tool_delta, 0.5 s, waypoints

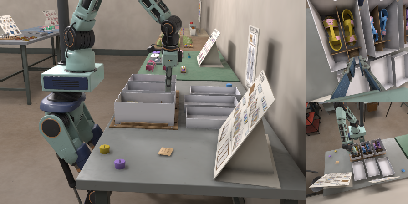R 68 376 1485, -2 95 31, 2 -31 95, 15. Base. Camera 524, 0 29 96, 100 0 0

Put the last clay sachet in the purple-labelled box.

R504377454538535453545 B500500500
